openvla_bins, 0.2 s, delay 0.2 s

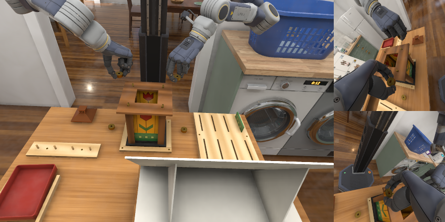R -169 -132 671, -6 74 67, 67 -46 58, 19, tips 14 30 123, 23 63 125, 6 64 124, -10 43 56, -22 42 51. L 38 -123 679, -6 74 66, 79 -38 49, 19, tips 16 -30 124, 23 -64 125, 6 -63 124, -10 -43 56, -22 -42 51. Base. Camera 577, 6 -74 -67

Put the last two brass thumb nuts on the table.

118 127 129 126 148 146 9 128 128 128 128 128 128 128 128 128 128 128 128 128 128 128 138 128 130 126 149 147 10 128 128 128 128 128 128 128 128 128 128 128 128 128 128 128 128 128 128
